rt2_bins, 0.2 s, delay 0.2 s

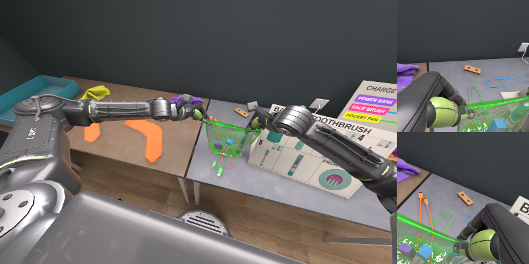R 491 -86 186, 2 28 -96, 100 -6 0, 0, tips 15 40 126, 16 54 126, 7 44 75, -10 40 67, -21 39 60. L 491 85 182, 2 -71 -71, -100 -2 0, 0, tips 20 -40 126, 16 -52 126, 6 -45 63, -10 -43 56, -22 -42 50. Base. Camera 96 21 617, 59 17 -79, 27 -96 0

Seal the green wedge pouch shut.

0 128 121 128 127 129 127 252 128 123 128 127 133 128 128 128 128 128 128 128 128 128 128 128 128 128 128 128 128 255 128 128 128 128 128 128 128 128 128 128 128 128 128 128 128 128 128 128
